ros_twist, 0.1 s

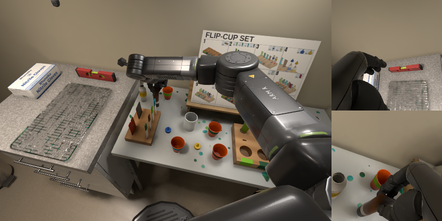R 597 -136 120, 1 -2 -100, 62 -78 2, 6, tips 14 34 124, 25 54 126, 6 56 125, -9 40 59, -21 39 54. L 583 93 513, 0 0 -100, -100 0 0, 96, tips 15 12 123, 21 -106 124, 4 -106 125, -13 -107 122, -28 -104 102. Base. Head -17 50. Camera 72 -23 618, 61 -19 -77, -29 -96 0

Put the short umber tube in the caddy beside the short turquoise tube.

right_twist: {linear: {x: 0.004, y: -0.008, z: 0.220}, angular: {x: -0.01, y: -0.01, z: 0.04}}
right_gripper: {position: 0.000}
right_thumb: {thumb_x: 0.000, thumb_y: 0.000, thumb_z: 0.000}
right_index: {index_x: 0.000, index_y: 0.000, index_z: 0.000}
right_middle: {middle_x: 0.000, middle_y: 0.000, middle_z: 0.000}
right_ring: {ring_x: 0.000, ring_y: 0.000, ring_z: 0.000}
right_little: {little_x: 0.000, little_y: 0.000, little_z: 0.000}
left_twist: {linear: {x: 0.000, y: 0.000, z: 0.000}, angular: {x: 0.00, y: 0.00, z: 0.00}}
left_gripper: {position: 0.096}
left_thumb: {thumb_x: 0.000, thumb_y: 0.000, thumb_z: 0.000}
left_index: {index_x: 0.000, index_y: 0.000, index_z: 0.000}
left_middle: {middle_x: 0.000, middle_y: 0.000, middle_z: 0.000}
left_ring: {ring_x: 0.000, ring_y: 0.000, ring_z: 0.000}
left_little: {little_x: 0.000, little_y: 0.000, little_z: 0.000}
cmd_vel: {linear: {x: 0.000, y: 0.000}, angular: {z: 0.00}}
head: {pan: 0.00, tilt: 0.00}
